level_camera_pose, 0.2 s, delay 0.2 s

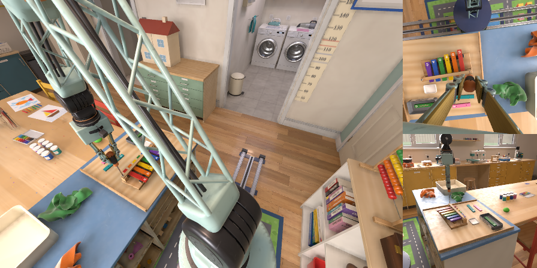R -446 638 498, 0 100 0, -66 0 -75, 31. Camera 1648, 0 69 72, 100 0 0
R389660374500600500434500425031

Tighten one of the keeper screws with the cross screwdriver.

R389660375500600500491500400000
